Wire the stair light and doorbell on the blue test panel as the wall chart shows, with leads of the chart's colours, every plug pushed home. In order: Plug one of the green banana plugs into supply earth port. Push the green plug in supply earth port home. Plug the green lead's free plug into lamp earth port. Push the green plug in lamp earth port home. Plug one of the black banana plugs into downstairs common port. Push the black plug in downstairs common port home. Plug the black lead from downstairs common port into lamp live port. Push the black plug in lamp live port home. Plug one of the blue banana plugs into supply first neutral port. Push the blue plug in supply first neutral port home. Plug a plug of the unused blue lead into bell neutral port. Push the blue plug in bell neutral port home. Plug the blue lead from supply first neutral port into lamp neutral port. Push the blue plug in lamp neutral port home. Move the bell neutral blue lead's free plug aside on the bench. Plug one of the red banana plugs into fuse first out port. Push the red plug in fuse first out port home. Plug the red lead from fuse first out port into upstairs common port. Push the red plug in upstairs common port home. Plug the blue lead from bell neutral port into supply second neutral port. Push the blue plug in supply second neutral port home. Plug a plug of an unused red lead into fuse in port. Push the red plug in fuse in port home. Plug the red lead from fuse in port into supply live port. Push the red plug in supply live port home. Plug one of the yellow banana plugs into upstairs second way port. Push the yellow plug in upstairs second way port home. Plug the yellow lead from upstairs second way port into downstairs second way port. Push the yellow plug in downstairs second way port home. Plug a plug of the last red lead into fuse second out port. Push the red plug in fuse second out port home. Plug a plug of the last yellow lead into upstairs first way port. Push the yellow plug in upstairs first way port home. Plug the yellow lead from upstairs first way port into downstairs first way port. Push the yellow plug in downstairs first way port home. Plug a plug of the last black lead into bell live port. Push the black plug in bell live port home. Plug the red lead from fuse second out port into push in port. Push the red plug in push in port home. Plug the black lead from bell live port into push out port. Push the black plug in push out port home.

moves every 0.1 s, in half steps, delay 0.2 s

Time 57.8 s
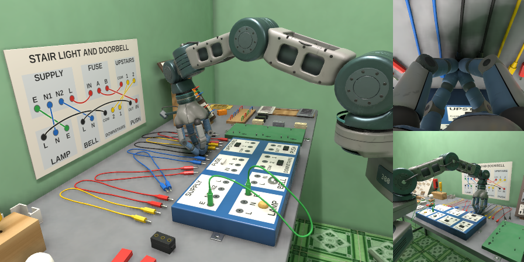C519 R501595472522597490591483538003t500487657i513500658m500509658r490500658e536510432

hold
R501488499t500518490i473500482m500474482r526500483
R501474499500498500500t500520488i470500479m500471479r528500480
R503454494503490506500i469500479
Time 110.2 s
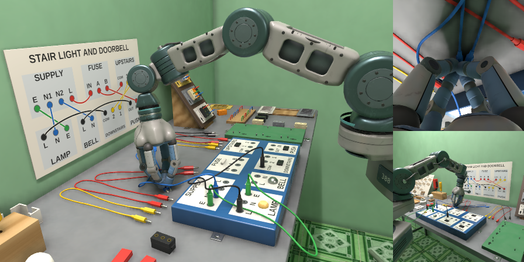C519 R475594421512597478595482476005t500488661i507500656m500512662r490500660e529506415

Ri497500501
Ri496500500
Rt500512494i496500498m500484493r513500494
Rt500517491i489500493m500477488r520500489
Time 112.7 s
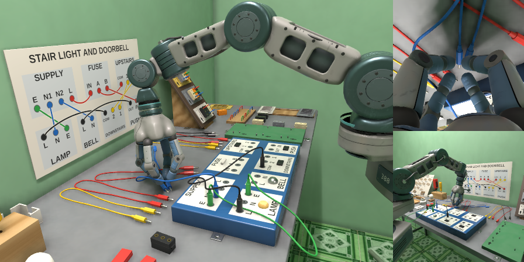C519 R475590420508598482594486468021t500480657i519500657m500520657r480500657e532499410

R504480487526528508500
R505482489523524505500
R504490493514514503500
hold
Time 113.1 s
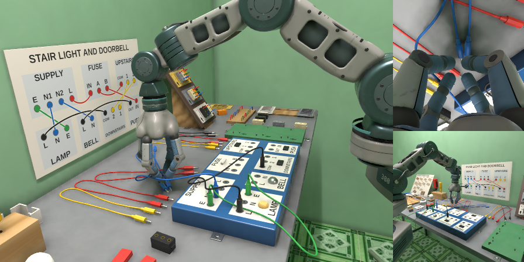C519 R476586418500600497586498450021t500480657i519500657m500520657r480500657e537491396

hold
hold
hold
hold
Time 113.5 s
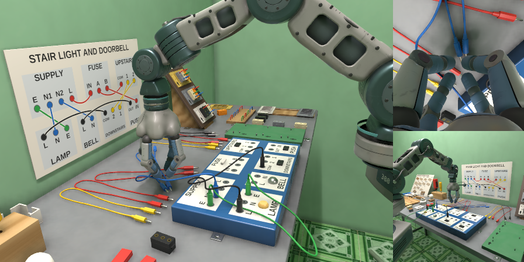C519 R476585418500600500585500448021t500480657i519500657m500520657r480500657e538491395

R492508509491490497500t500498500i503500500m500502500r498500500
R485518519483480495500
R484528529477474492500i502500500
R485530527474474492500
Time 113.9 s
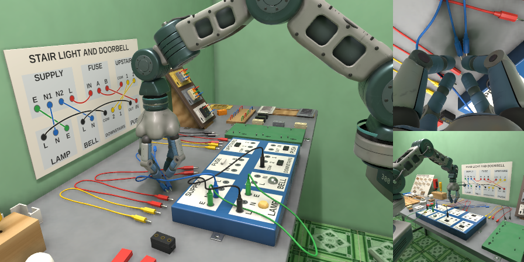C519 R475586419501600496588497452022t500479657i521500657m500521657r479500657e535494399

R486532520476474491500
R492532514479476491500
R497528509486484495500
R504518504
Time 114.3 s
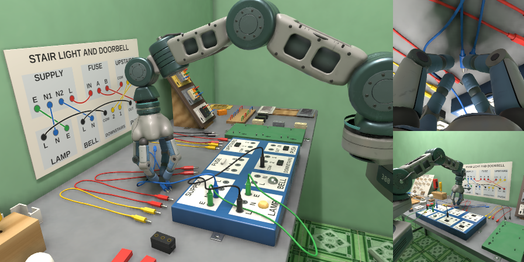C519 R472593423512597480595483473024t500478657i522500657m500522657r478500657e528509416

R508508500
R513502501
R516500507
R514500503
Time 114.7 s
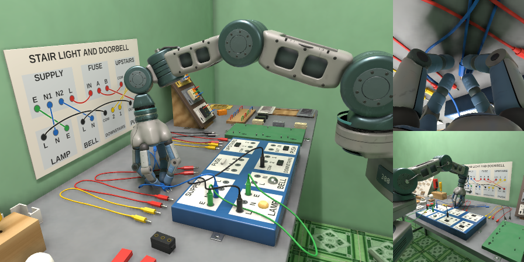C519 R473595424513597478595482476024t500478657i522500657m500522657r478500657e528510418

R508500494
R503500489
R500500486
R498500487
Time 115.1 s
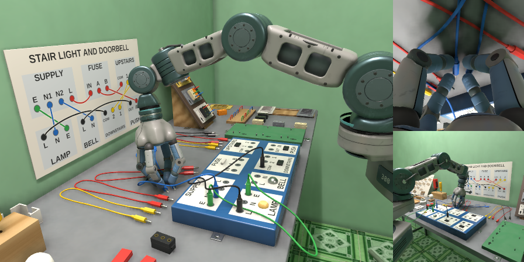C519 R476595424513597477595482476024t500478657i522500657m500522657r478500657e530508416

R498500490
R501502490
hold
R501500496
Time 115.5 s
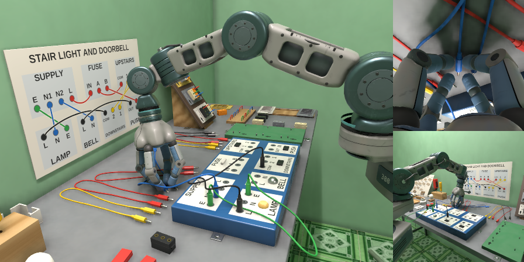C519 R475596421513597477595482476024t500478657i522500657m500522657r478500657e529507414

hold
hold
Rt500505500i495500500m500496500r505500500
hold
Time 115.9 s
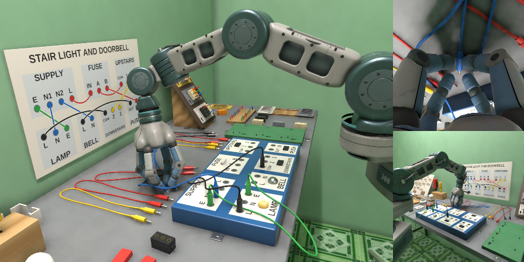C519 R476596420513597477595482476024t500478657i522500657m500522657r478500657e529507414

Rt500505500m500496500r505500500
Rt500505500i495500500m500495500r505500500
Rt500505500i495500500r505500500
Rt500505500i495500500m500495500r505500500
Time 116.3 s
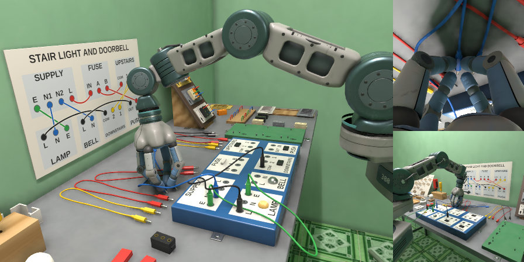C519 R476596420513597477595482476013t500485658i516500658m500517657r484500657e529507414

Rt500506500i494500500m500495500r505500500
Rt500506499i494500499m500495500r505500500
Rt500507499i493500499m500495500r505500500
R500502500t500508499i492500499m500495500r506500500
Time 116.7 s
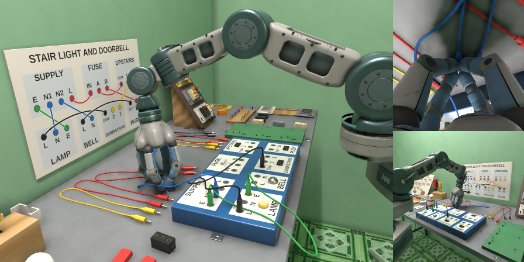C519 R476595420513597477595482476006t500488659i514500659m500512658r488500658e529507414

Rt500503498i491500498m500494499r507500499
Ri490500498m500493499r509500499
Ri488500497m500491498
Rm500491498r509500497
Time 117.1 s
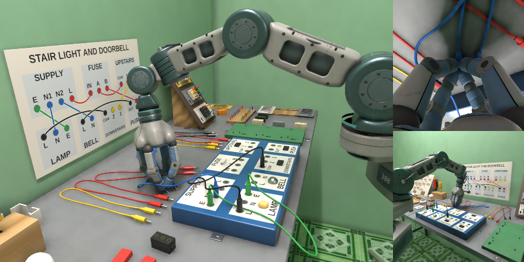C519 R475595420513597477595482476005t500487660i513500661m500511660r490500660e530507414

Rt500508497i488500494m500491495r511500494
Rt500513494i481500489m500483490r519500489
Rt500517491i474500484m500477485r525500484
Rt500518491i474500484m500476485r526500484
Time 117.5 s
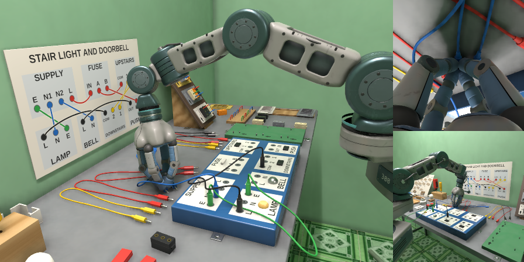C519 R475595421513597478595482476004t500487659i511500661m500510660r491500661e530507414

hold
hold
R501494499t500522486i466500477m500469479r533500477
R503480497501502499500t500524485i464500474m500467476r535500475
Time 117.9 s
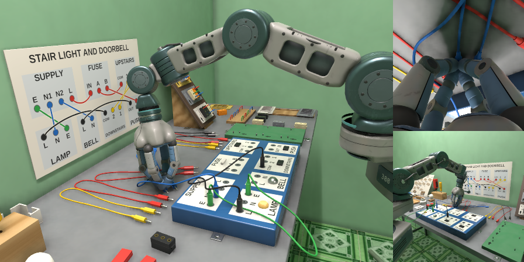C519 R475595421513597477595482476003t500488660i511500661m500510660r492500660e530507414

R503456497507506504500t500525485i463500474m500466476r536500474
R507436496513512507500
R511418494521520509500
R518410495529526511500
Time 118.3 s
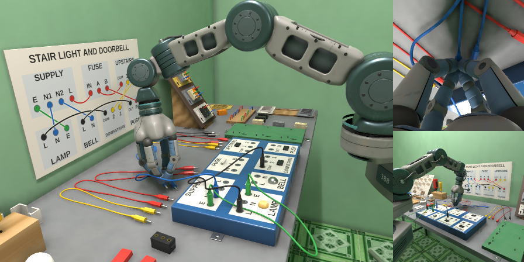C519 R476587420509598481595485471002t500488659i511500661m500509659r492500660e533499409

R530408492531528511500e565402426
R544416492534528511500e572404439
R565440496534528508500e579420443
R583462494534528505500e581442436
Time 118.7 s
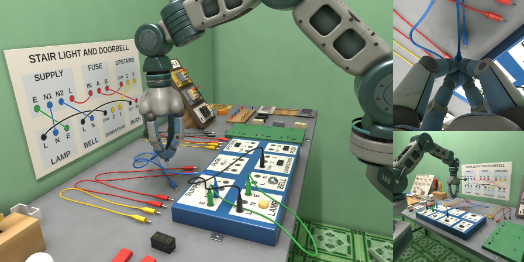C519 R483567420498600505586504449002t500488659i511500661m500509659r492500660e546480395

R592478491535528503500
R593488492537530502500
R592494491535530501500
R590496489535530498500
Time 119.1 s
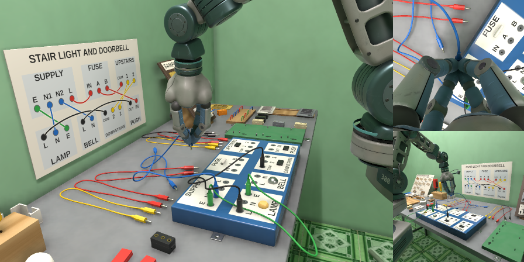C519 R502563419498596529573521435002t500488659i511500661m500509659r492500660e563470382

R589500488535528495500
R586506488535528495500
R585512490535530492500
R580520491534530491500
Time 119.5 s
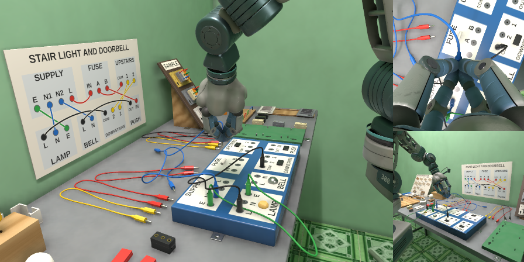C519 R521563417508586551560537429002t500488659i511500661m500509659r492500660e570468371

R563540491535530489500
R546560492534528488500
R525566491527522489500
R511560494518516493500
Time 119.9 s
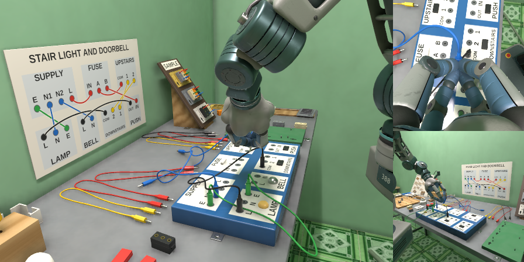C519 R534572416526570566548550428002t500488659i511500661m500509659r492500660e560473363

R503544497510510496500
R501530499
R501516499
hold
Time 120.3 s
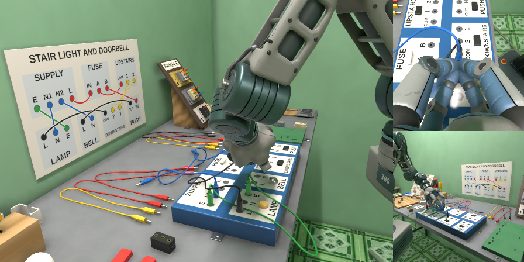C519 R535580415532565569545554429002t500488659i511500661m500509659r492500660e549482359

hold
hold
hold
hold
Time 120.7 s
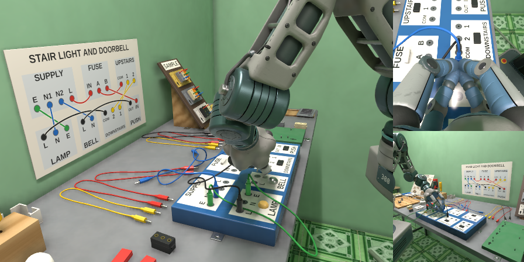C519 R535580415531565569545553429002t500488659i511500661m500509659r492500660e548482359

hold
hold
hold
hold
